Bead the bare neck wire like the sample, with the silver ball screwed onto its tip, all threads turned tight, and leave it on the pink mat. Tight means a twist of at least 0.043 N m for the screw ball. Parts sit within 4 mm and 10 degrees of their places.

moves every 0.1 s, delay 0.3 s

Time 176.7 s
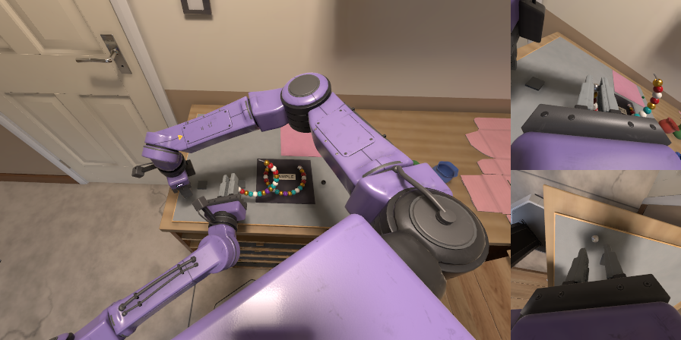C558 R442666333501600501456500590030e520583338 L479645335505518598593463502014e410632230 E468558

hold
hold
R499506500
R499512500
R499516500
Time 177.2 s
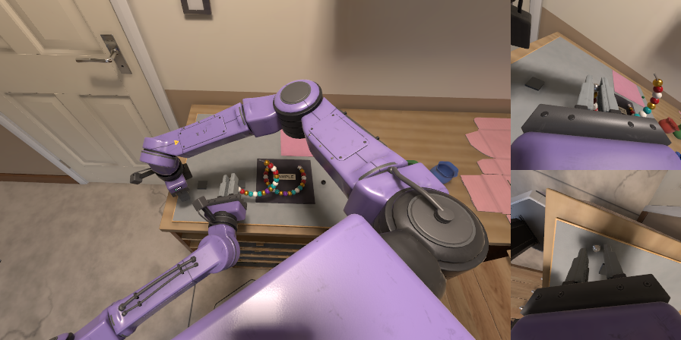C558 R441668333500600500453500588030e519583338 L479645335505518598593463502014e410632230 E468558

R500515500
R500510500
hold
hold
hold
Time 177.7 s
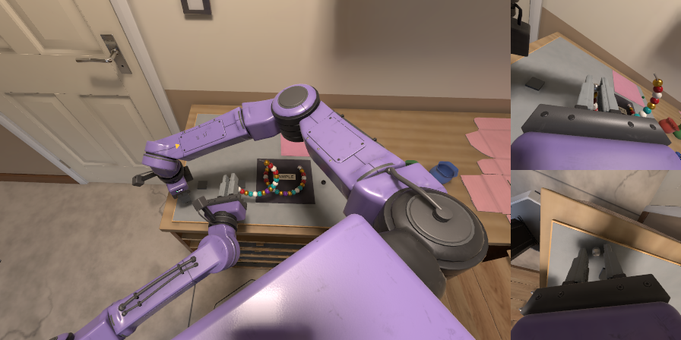C558 R440673333500600500453500588030e518586337 L479645335505518598593463502014e410632230 E468558

R500500500500500500470
hold
hold
hold
R500495499
